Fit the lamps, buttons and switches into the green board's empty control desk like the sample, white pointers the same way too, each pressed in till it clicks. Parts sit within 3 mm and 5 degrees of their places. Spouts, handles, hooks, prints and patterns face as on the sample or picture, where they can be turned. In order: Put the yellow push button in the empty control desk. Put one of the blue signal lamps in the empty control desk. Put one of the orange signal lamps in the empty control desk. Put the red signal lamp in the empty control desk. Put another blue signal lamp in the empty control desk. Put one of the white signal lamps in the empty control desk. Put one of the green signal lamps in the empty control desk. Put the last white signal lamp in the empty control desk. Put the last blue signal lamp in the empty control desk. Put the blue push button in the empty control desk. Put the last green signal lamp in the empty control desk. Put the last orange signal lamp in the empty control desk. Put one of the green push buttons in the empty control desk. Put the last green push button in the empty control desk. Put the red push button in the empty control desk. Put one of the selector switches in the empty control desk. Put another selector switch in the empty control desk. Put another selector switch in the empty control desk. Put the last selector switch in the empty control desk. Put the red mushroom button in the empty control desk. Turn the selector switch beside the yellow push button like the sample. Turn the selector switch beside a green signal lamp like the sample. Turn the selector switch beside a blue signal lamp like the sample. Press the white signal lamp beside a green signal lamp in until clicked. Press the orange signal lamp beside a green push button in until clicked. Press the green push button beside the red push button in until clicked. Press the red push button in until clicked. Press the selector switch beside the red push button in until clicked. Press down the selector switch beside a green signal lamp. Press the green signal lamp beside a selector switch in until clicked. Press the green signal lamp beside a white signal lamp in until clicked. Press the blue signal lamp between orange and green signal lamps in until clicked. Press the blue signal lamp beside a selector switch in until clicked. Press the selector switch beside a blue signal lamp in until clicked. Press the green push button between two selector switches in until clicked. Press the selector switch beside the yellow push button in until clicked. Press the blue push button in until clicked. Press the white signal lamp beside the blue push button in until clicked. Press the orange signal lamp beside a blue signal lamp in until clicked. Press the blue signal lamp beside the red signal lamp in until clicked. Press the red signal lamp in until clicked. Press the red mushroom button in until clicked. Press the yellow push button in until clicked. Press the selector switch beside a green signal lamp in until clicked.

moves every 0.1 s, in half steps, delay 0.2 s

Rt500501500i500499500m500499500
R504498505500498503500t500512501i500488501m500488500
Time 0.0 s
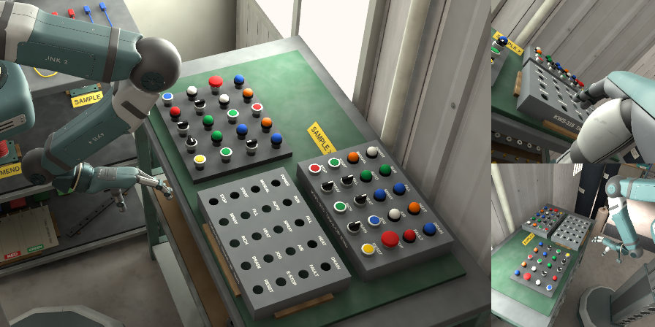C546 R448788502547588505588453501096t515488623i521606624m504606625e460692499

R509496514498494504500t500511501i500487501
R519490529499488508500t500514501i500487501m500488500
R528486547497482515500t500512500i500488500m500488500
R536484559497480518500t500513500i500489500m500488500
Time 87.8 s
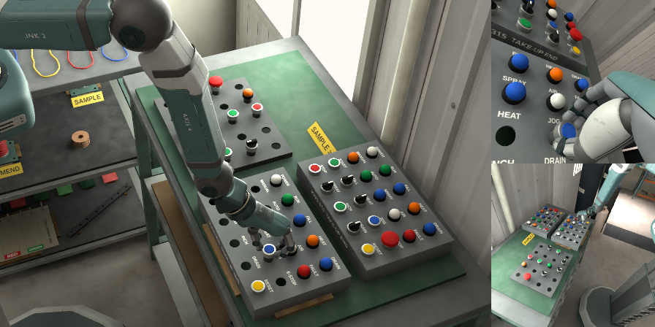C546 R516792475500600500599500483022t515528624i521565625m504566625e460656480

Rt499510497
hold
hold
R500498500t500505499i500496499m500498499
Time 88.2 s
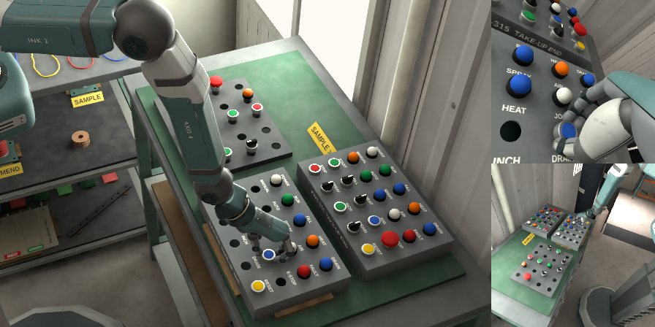C546 R516796474500600500599500483022t515528624i521565625m504566625e460659480

R500496500t501500500i500501500m500499500
R500494500t500498500i500502500m500502500
R500490500t500496500i500504500m500504500
R498472501t500492500i500508500m500509500
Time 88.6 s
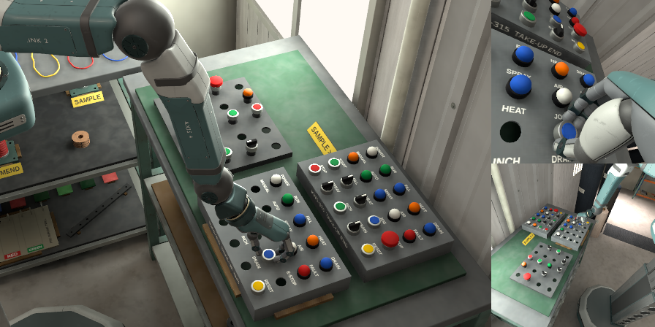C546 R516796475500600500599500483023t515527624i522565625m504566625e460659480

R497450505
R490438529500494500500t500496500m500504500
R480440558500488500500
R472462585501484502500
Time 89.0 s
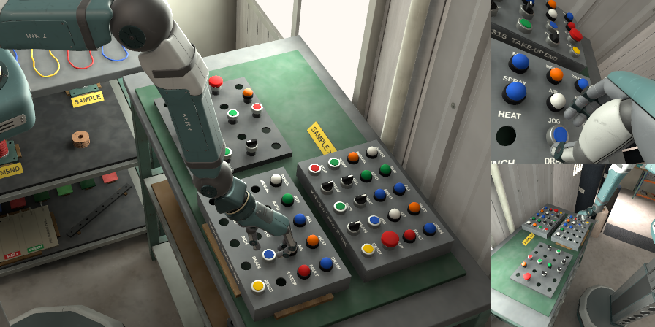C546 R516791475500600500599499483034t515522624i522571625m504572626e459653481

R465486602501480502500
R463498609500478500500
R461500610500476500500
R462500611500476500500
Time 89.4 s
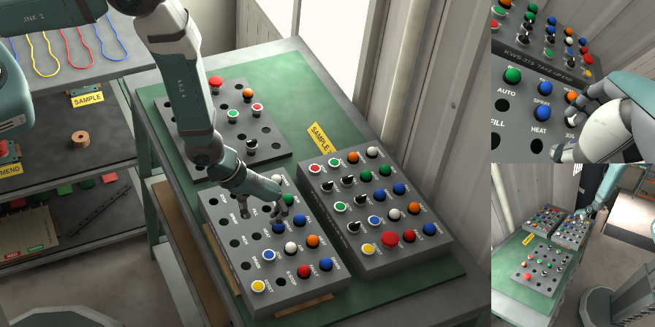C546 R511781488500600500600500492040t515520624i522574625m504574626e457644490

R462500611501476502500
R462500611501474502500
R462500611500474500500
R461500613500474500500
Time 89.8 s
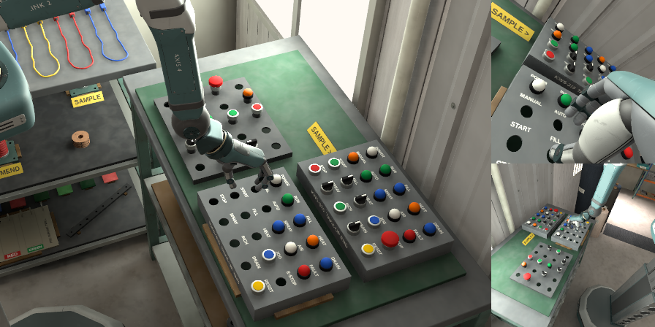C546 R502781513500600500599500512040t515520624i522574625m504574626e456642504

R461500613500474500500
R462500611500474500500
R462500611501474502500
R460500611501476502500
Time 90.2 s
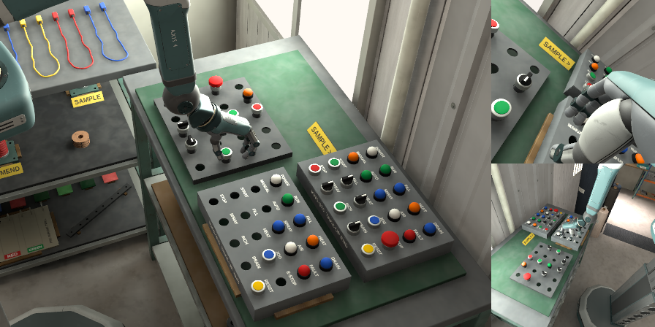C546 R495781534500600500596500529040t515520624i522574625m504574626e453642519

R460500611502476499500
R460500611502474499500
R461504610500476500500
R464524597501480502500
